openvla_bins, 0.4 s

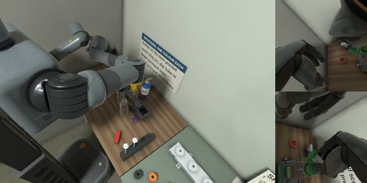R -179 -224 1055, 19 65 74, 16 -76 63, 12, tips 17 32 123, 25 60 124, 6 61 124, -13 57 121. L -291 -278 1050, -10 63 77, -49 65 -59, 39, tips 17 -19 123, 26 -75 125, 6 -74 125, -15 -75 121. Base. Camera 907, 9 -64 -77

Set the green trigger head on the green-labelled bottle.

128 128 128 128 128 128 40 127 112 133 129 138 131 128 134 130 128 131 129 104 136 123 128 128 128 103 128 128 128 128 128 128 128 128 128 128 128 128 128 128 128
